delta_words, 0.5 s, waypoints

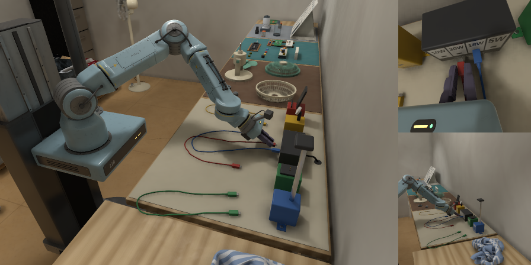R 236 567 763, 76 59 -27, -33 0 -94, 13. Base. Camera 608, -1 56 83, 100 2 0

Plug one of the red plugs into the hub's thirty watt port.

R right 15 up 1 near 5 tipnear 1 tipright 1 close 13 B500500500
